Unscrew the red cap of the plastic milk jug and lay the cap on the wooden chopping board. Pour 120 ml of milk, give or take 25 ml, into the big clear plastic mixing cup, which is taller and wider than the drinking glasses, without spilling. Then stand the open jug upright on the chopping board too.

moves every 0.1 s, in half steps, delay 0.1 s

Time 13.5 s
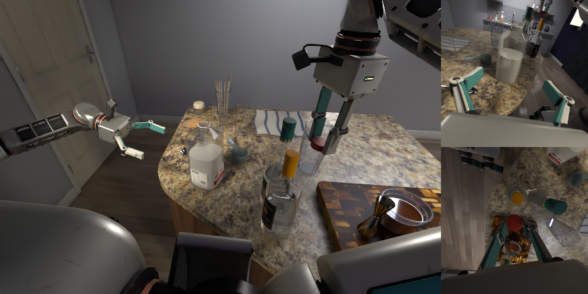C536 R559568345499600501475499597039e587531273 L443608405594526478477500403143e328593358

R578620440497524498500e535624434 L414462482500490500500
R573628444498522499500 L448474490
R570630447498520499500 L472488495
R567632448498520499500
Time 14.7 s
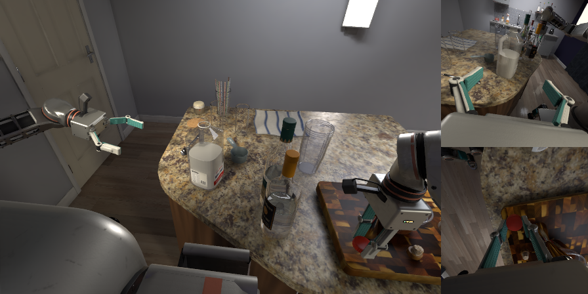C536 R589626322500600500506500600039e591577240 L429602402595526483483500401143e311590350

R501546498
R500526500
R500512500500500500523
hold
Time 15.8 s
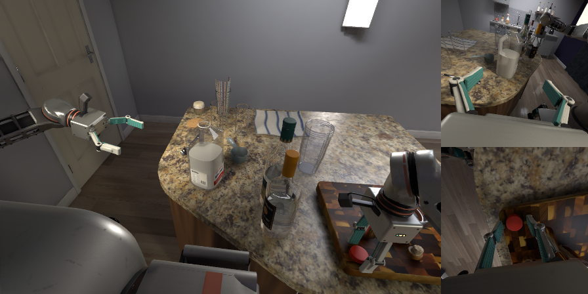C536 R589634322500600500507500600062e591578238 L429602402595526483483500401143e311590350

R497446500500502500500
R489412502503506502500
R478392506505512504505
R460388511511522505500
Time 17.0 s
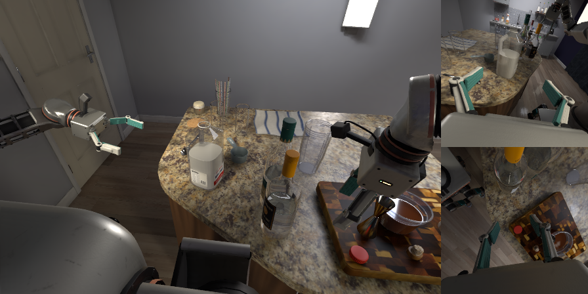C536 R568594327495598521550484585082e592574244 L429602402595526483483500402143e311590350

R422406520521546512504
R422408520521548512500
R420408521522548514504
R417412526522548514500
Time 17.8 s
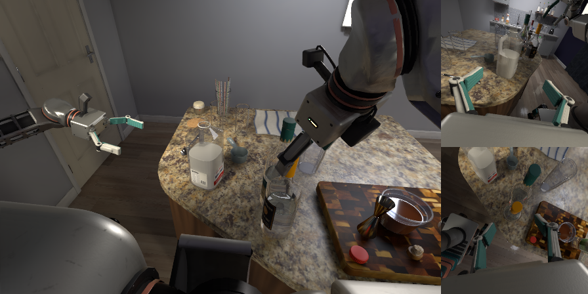C536 R542567336501590545587478543103e594555257 L429602402595526483483500401143e311590350

R383502576521546515507e470400592
R382526578521546515500
R383546576521544512506
R388570572521542512500
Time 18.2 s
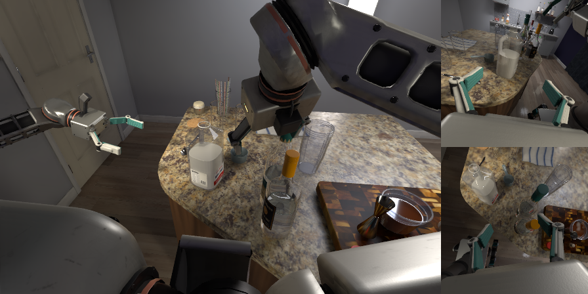C536 R524567347508585553597480517117e589539271 L429602402595526483483500401143e311590350

R394586569521540512505
R400600566519536511500
R404608561519534511505
R408612559517534510500
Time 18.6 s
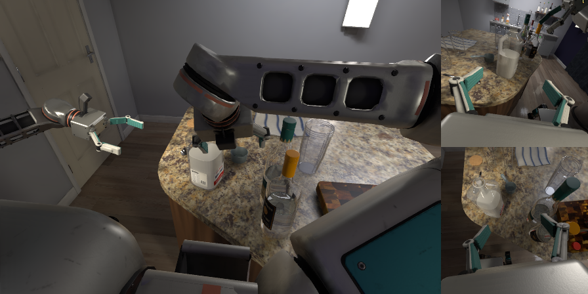C536 R508580358517580558599485493129e579528293 L429602402595526483483500401143e311589350

R409616558517534510506e386502654
R411616559517534510500
R412616557517534510505
R412616557517534510500e353526625
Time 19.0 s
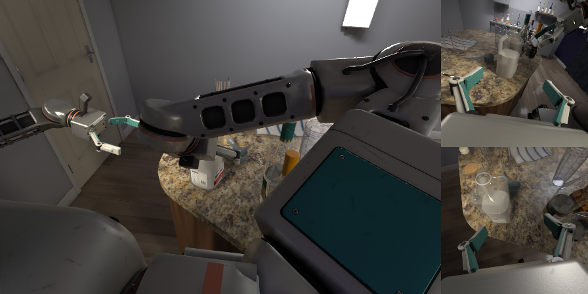C536 R494597367524575561596491473140e562527317 L429602402595526483483500401143e311590350

R413614556516532509500e344516607
R426598548514526508500e357506579
R443576538511520505500e383502553
R465548524506512505500e427502529
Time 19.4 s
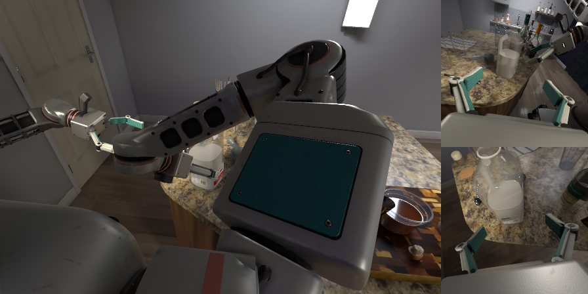C536 R481614376532572562590498457141e538530336 L429602403595526483483500401143e311590350

hold
hold
hold
hold
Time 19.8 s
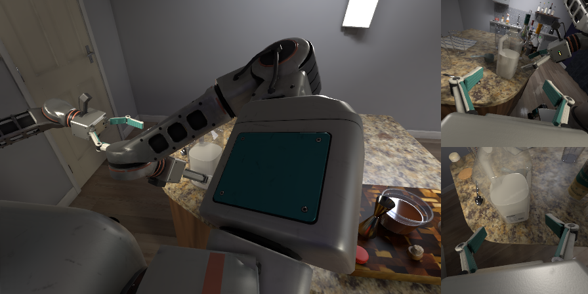C536 R477618378533571562588500453141e529530339 L429602402595526483483500401143e311590350

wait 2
R514510525500500500496
R530522551500502500492
R545530582
R553532597 L502500501
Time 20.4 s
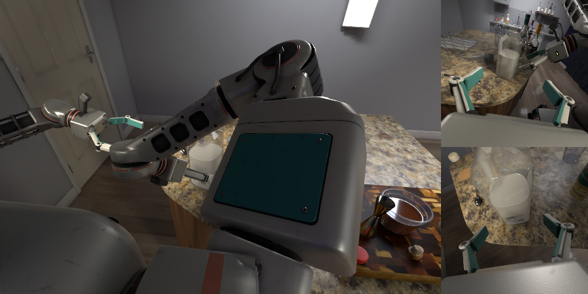C536 R479619381533571562588500453133e531532339 L429602402595526483483500401143e311590350

R551526596
R547518586
R536510566
R526506546
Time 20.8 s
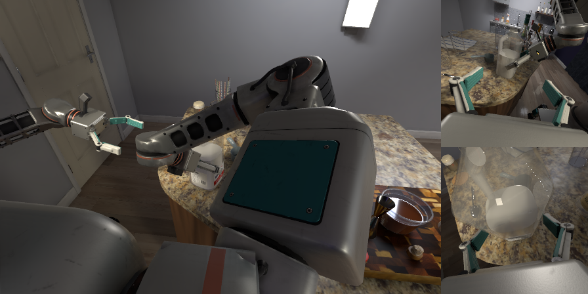C536 R487624395534571562588500452133e537537339 L429602402595526483483500401143e311590350

R516502526
hold
hold
hold
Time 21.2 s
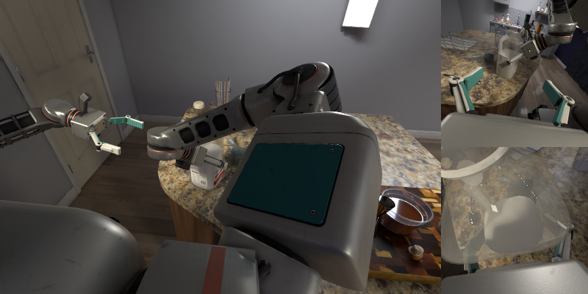C536 R490625401534571562588500452133e540539338 L429602402595526483483500401143e311590350

R500500500500498500460
R500500500500498500460
R500500500500500500460
R500500500500500500460
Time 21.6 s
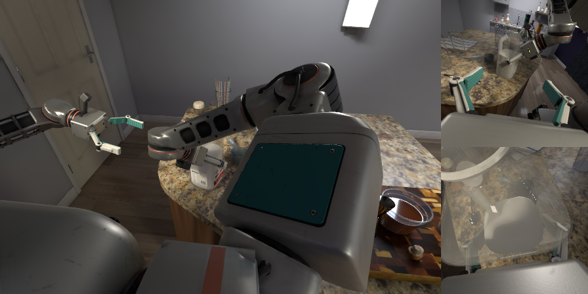C536 R490625401533571562588500453116e540539338 L429602402595526483483500401143e311590350

R502502501500500500460
R500504503500500500490
R500504503500500500490
R500504503500500500490
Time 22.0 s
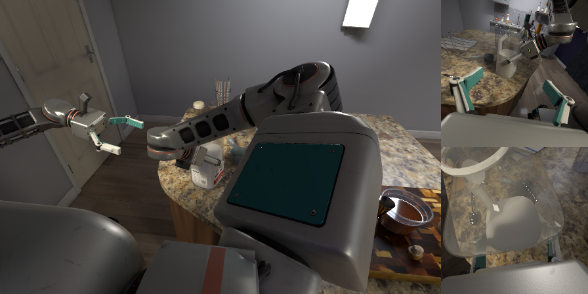C536 R490624401534571562588500453100e540539338 L429602402595526483483500401143e311590350

R500500503
R500488503
R500474503
R500460503
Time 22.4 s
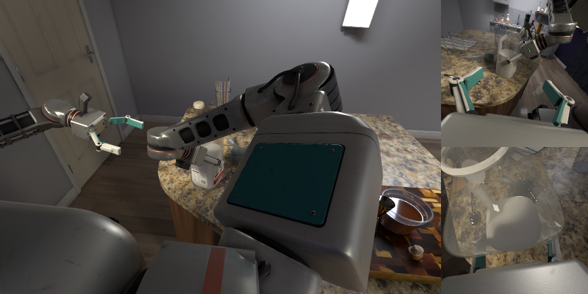C536 R490624401534571562588500453100e540539338 L429602402595526483483500401143e311590350

R499448502
R497454498
R496462495
hold
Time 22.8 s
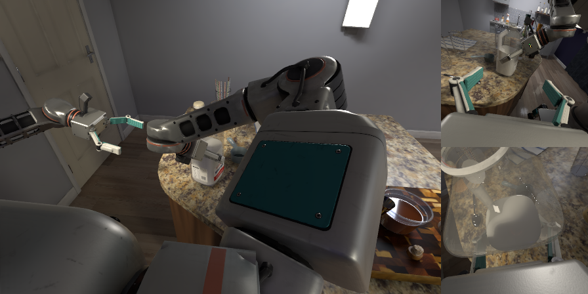C536 R490619401533571562588500453100e541536337 L429602403595526483483500402143e311590350

hold
hold
hold
hold
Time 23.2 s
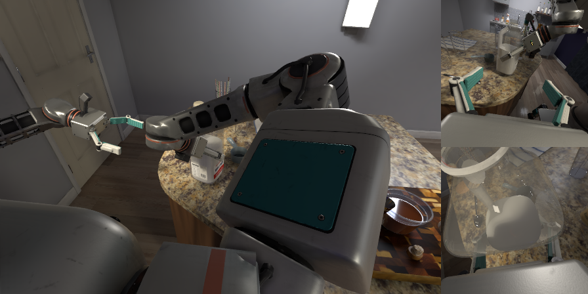C536 R490617401533571562588500453100e541535336 L429602403595526483483500401143e311590350

hold
R508472506502496504500
R521446515504490508500
R543418529505482516500
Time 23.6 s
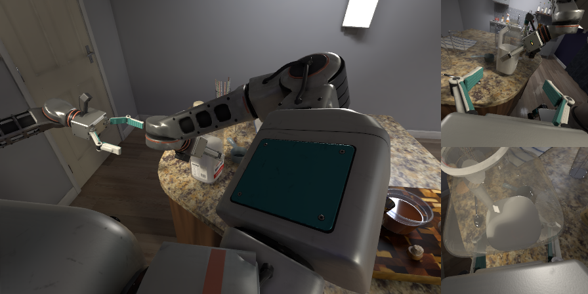C536 R490617401533571562588500453100e541535336 L429602403595526483483500401143e311590350

R562400540508474523500e625500413
R579388552510470527500e641514394
R584382558511466530500e632524388
R587380560512466531500e614532393
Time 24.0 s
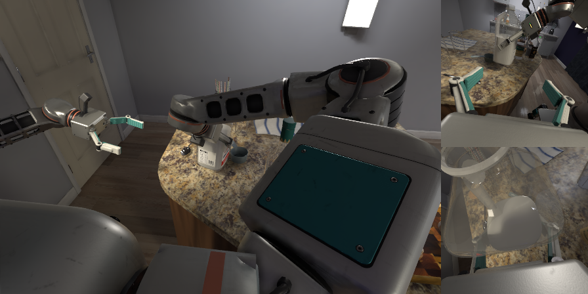C536 R498604407518572567593511464100e559535325 L429602403595526483483500401143e311590350

R589380562514464532500e596538401
R588382559513466534500e576538415
R587392553513468534500e560540430
R581412541512470538500e548544444
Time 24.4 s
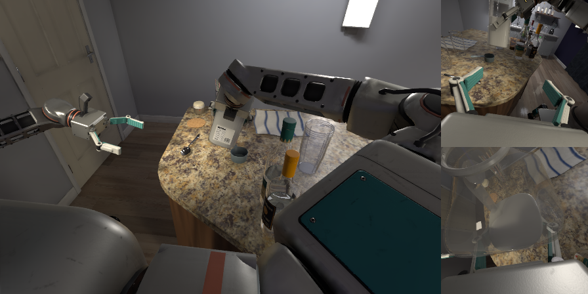C536 R512588417492571570594528483100e575540309 L429602403595526483483500401143e311590350

R575436532510474541500e539548456
R569458520507478545500e532552466
R568474512506480546500e528554468
R565490502503482547500
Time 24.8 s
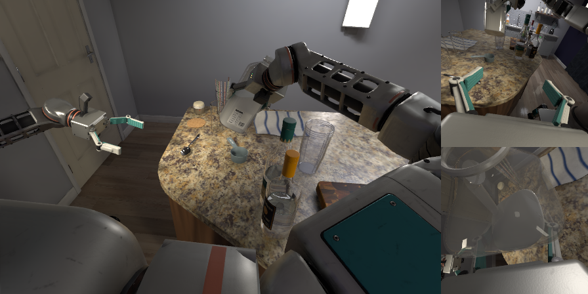C536 R524578423466564569588548498100e582548302 L429602403595526483483500401143e311589350

R565504492503484547500
R564524477502488546500
R564544460499492546500
R563560447497496545500
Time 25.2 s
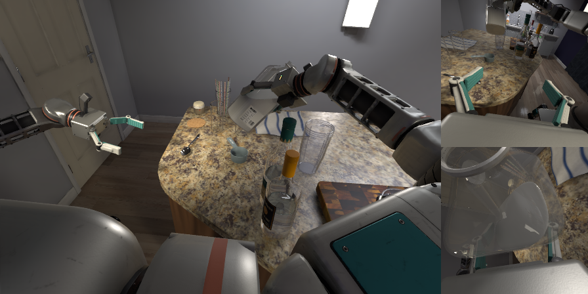C536 R532579423447554565575566506100e585557298 L429602403595526483483500401143e311590350

R562566441497496545500
R554560445496496544500
R544546453495498541500
R528522468496498536500
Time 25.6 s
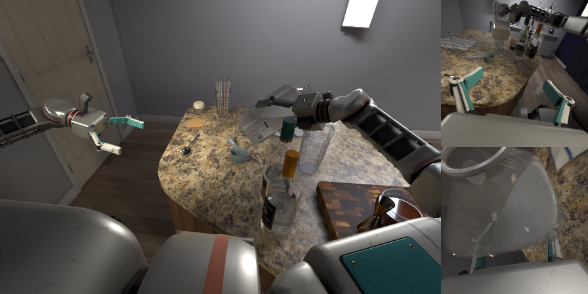C536 R543590414432539562554584507100e589568289 L429602403595526483483500401143e311590350

R514502481497500532500
R503488490497500528500
R499484494496500522500
R498486496498500516500
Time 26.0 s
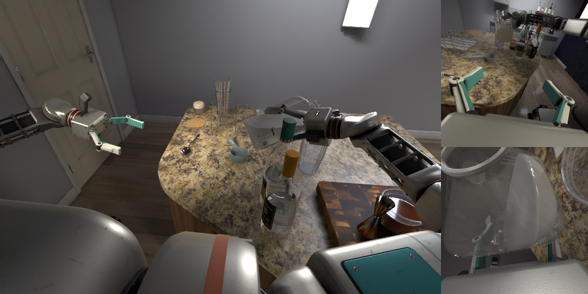C536 R547594411425527561538592506100e590572286 L429602403595526483483500401143e311590350

hold
hold
hold
hold
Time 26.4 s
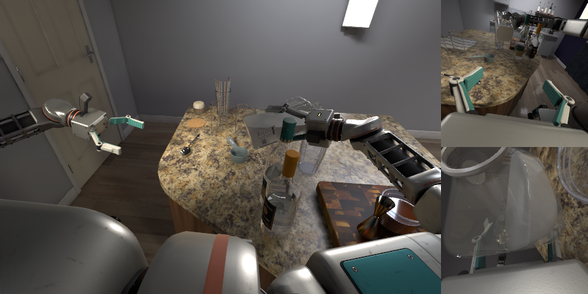C536 R547593410424522561532595505100e590573286 L429602403595526483483500401143e311590350

R497490498499500504500
R497486498499500509500
R495484496498500513500
R497482498499500514500
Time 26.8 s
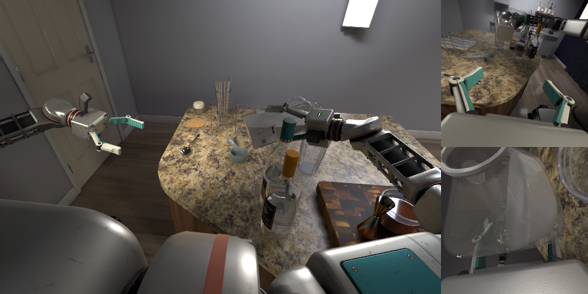C536 R547592410424522561530595504100e590573286 L429602403595526483483500401143e311590350

R497482498499500514500
R497482498499500514500
R497484498498500513500
R497484498498500513500
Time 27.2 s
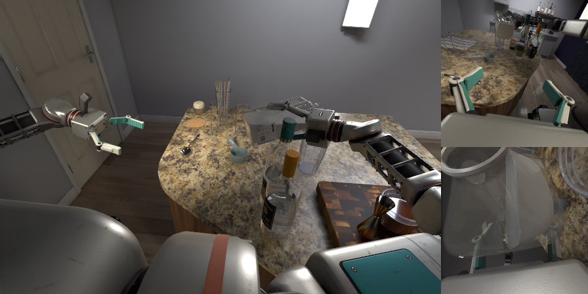C536 R546591410422516561523597503100e589574287 L429602403595526483483500401143e311590350

R498486499499500512500
R498486499
R500488497501500506500
R500490497499500504500
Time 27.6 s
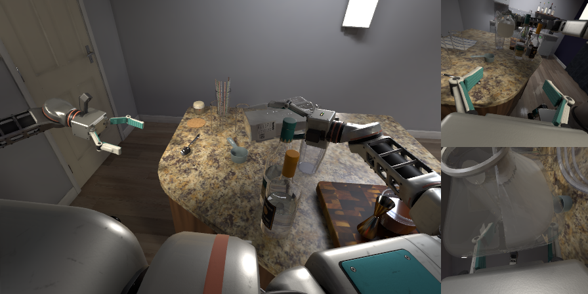C536 R546589410421512560516599502100e589575287 L429602403595526483483500401143e311590350

hold
hold
hold
hold
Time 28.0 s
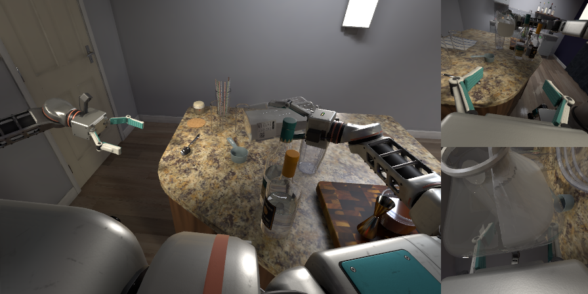C536 R546589410421511560514599502100e589575287 L429602403595526483483500401143e311590350

hold
hold
R497492498
hold
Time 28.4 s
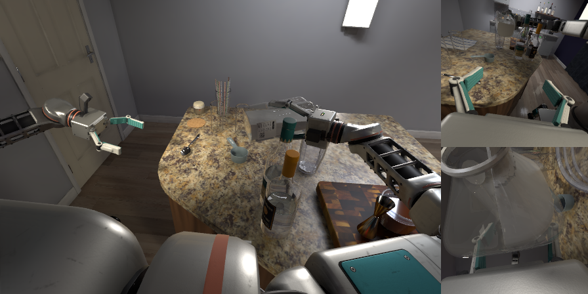C536 R546589410421510560514599502100e589575287 L429602403595526483483500401143e311590350

R498490496
hold
hold
hold
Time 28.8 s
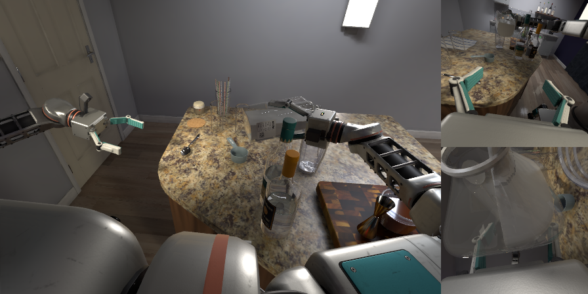C536 R546588410421511560514599502100e589575287 L429602403595526483483500401143e311590350

R498494499
hold
hold
hold
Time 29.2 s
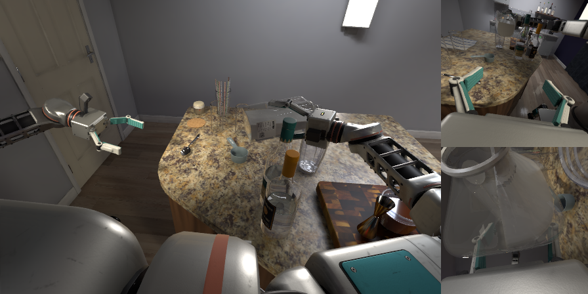C536 R546588410421511560514599502100e589575287 L429602403595526483483500401143e311590350

hold
hold
R500492497500500503500
hold
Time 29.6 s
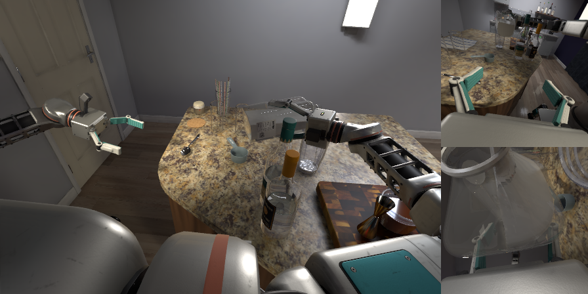C536 R546588410421511560514599502100e589575287 L429602403595526483483500401143e311590350

R500490497502500504500
hold
hold
R498494499500500500500
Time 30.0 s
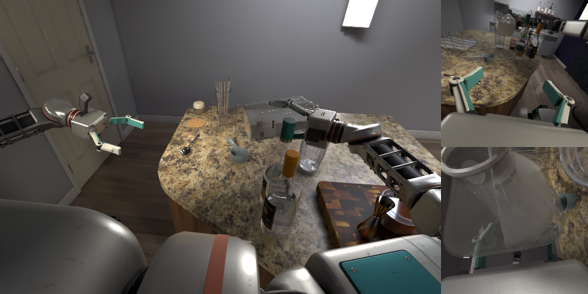C536 R546588410421509560513599502100e589575287 L429602403595526483483500401143e311590350

hold
hold
hold
hold
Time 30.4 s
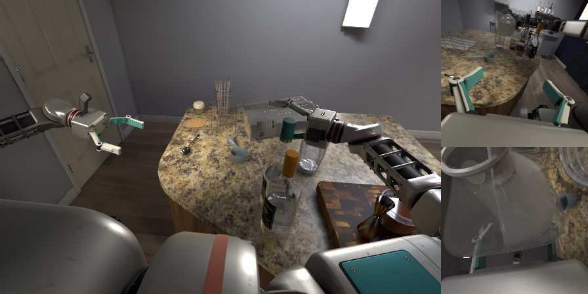C536 R546588410421509560512599502100e589575287 L429602403595526483483500401143e311590350

hold
hold
hold
hold
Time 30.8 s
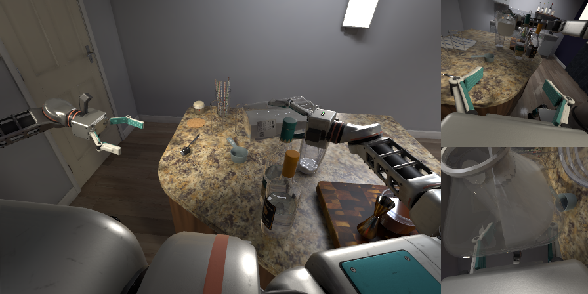C536 R546588410421509560512599502100e589575287 L429602403595526483483500401143e311590350

hold
hold
hold
hold
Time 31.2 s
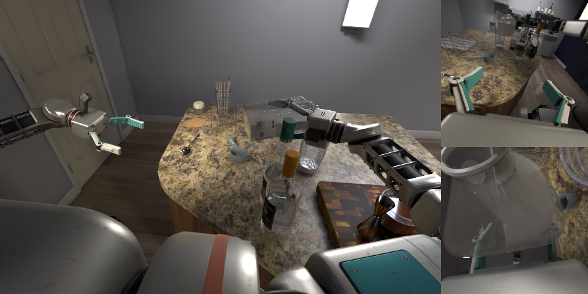C536 R546588410421509560512599502100e589575287 L429602403595526483483500401143e311590350

hold
hold
hold
hold
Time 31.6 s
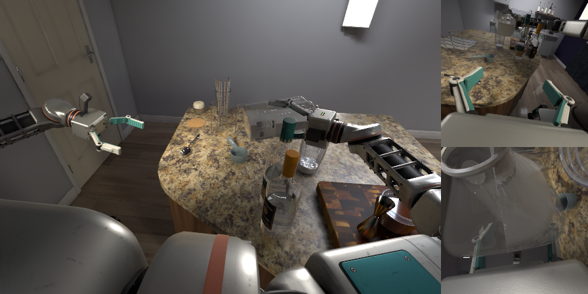C536 R546588410421509560512599502100e589575287 L429602403595526483483500401143e311590350

R500500497502500494500
R501504498502500487500
R501510498504500481500
R501510498504500478500
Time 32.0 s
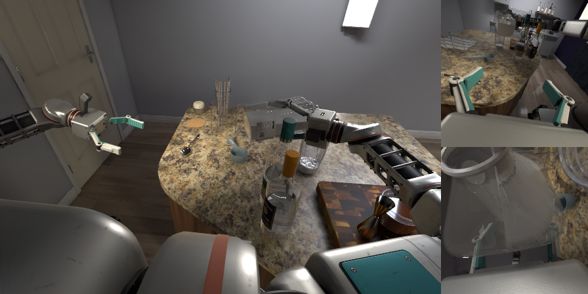C536 R546589410421511560515599502100e589575286 L429602403595526483483500401143e311590350

R501510498504500478500
R501506498503500482500
R501502498
R501498498502500494500
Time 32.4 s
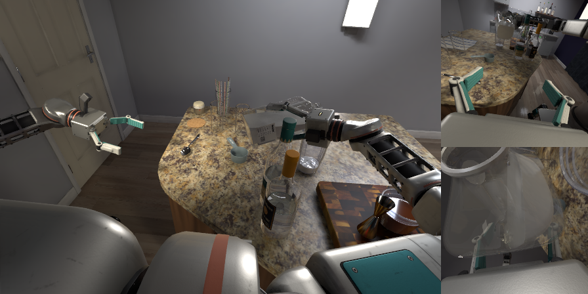C536 R546591410423518561525597503100e590574286 L429602403595526483483500401143e311590350

hold
hold
hold
hold
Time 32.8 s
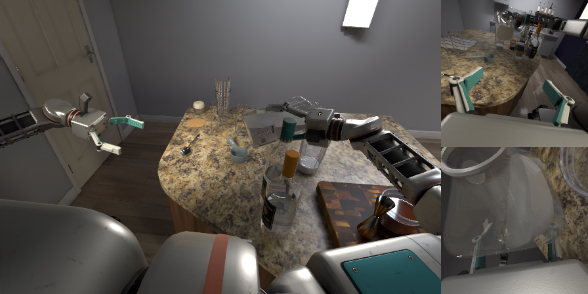C536 R546592410423521561529595504100e590573286 L429602403595526483483500401143e311590350

hold
hold
hold
hold
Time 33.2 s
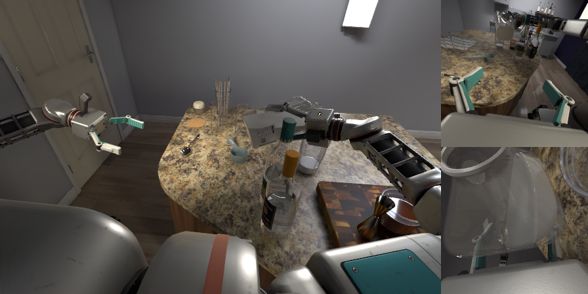C536 R546592410423521561530595504100e590573286 L429602403595526483483500401143e311590350

hold
R514466501501506491500
R531438505502510480500
R547406507503516468500
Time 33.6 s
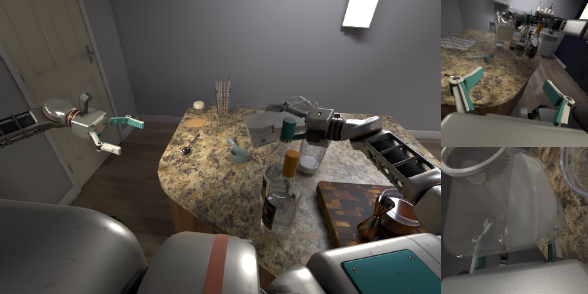C536 R547591410424522561530595504100e590573286 L429602403595526483483500401143e311590350

R555392505504518461500
R564394497503518458500
R571404484504516456500e505444476
R578422467504512456500
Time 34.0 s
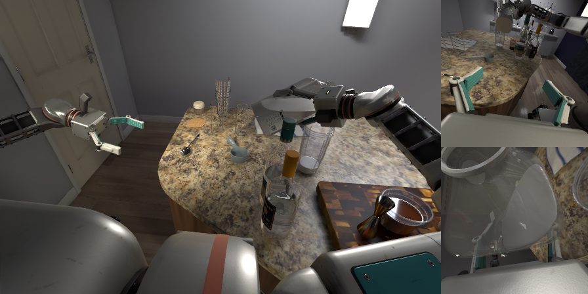C536 R554578411435536567549587501100e591565284 L429602403595526483483500401143e311590350

R580436451504506454500
R582448441502504452500
R582454438502502452500
R583458436502502452500
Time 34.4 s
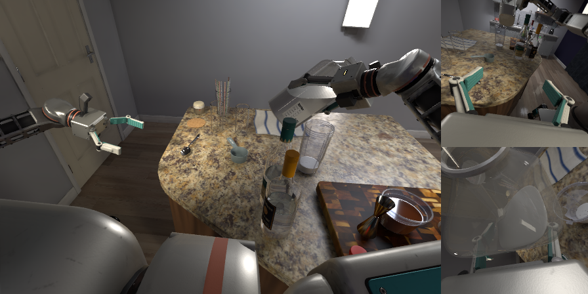C536 R567568405450550570571571499100e592558278 L429602403595526483483500402143e311589350

R580464434501500451500
R578482430501500451500
R573504427499502450500
R569540419499504450500
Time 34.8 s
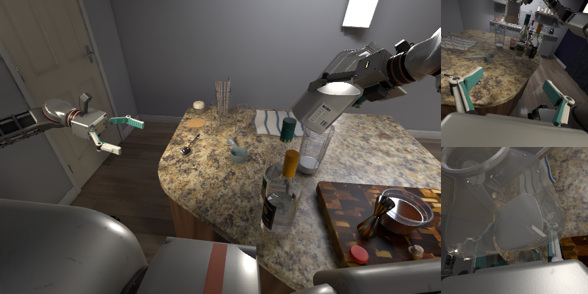C536 R579563395466562571587549499100e593556272 L429602403595526483483500402143e311589350

R562570414499504450500
R557594411499506450500
R553604413498506452500
R548608424499504457500
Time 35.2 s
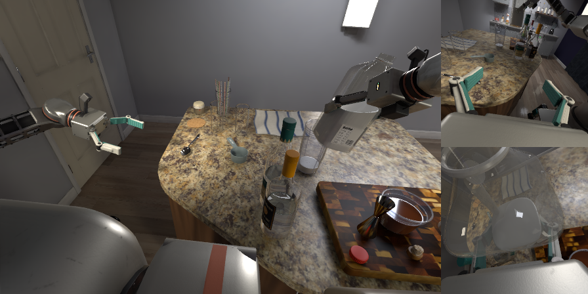C536 R590573383487569571597523496100e594561259 L429602403595526483483500402143e311589350

R541608436497502466500e490534419
R534612456e490528439
R529614474498500489500e492522457
R522606486e493516473
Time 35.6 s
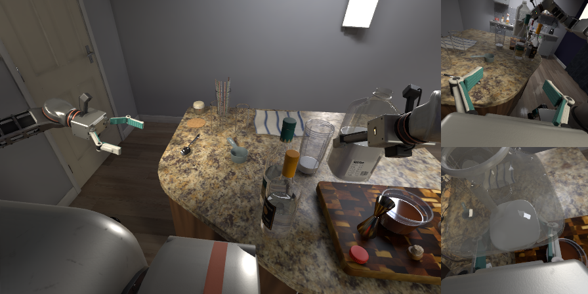C536 R597591373503570571600502493100e593566245 L429602403595526483483500401143e311590350

R517592490
R510560493
hold
hold
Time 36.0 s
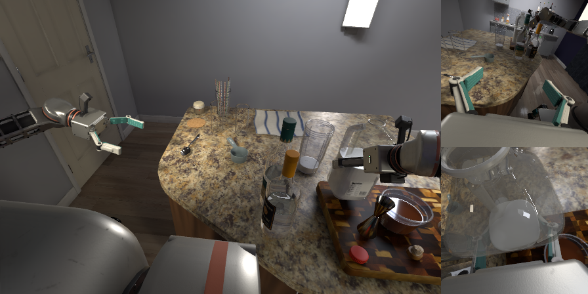C536 R601607371504571571600500493100e592569241 L429602403595526483483500401143e311590350

hold
hold
hold
R498504499
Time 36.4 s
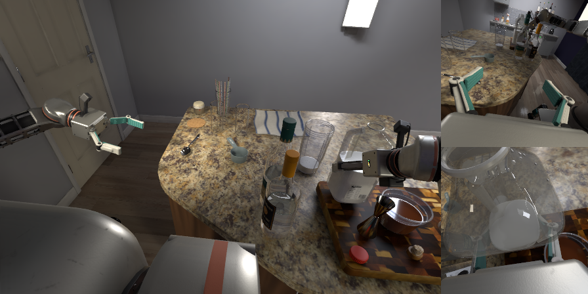C536 R601609371504571570600500493100e592569241 L429602403595526483483500401143e311590350

R497514498
R498524496
R498526496
R500520497
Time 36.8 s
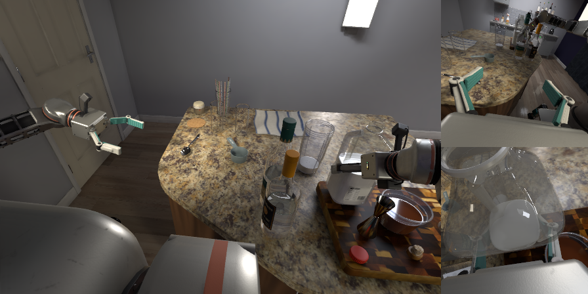C536 R601611371504571571600500493100e592569241 L429602403595526483483500401143e311590350

R500512497
R500504497
R498504499500500500524
hold
